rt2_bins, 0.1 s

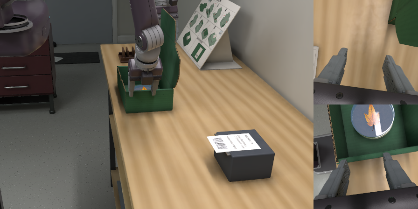R 428 -116 85, -1 45 -89, 100 1 0, 61. L 581 228 151, 6 -27 -96, -100 -2 -6, 64. Base. Camera 245 -1215 571, 19 88 -43, 98 -19 3

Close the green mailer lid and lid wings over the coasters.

0 128 128 128 128 128 128 90 128 128 128 128 128 128 80 128 128 128
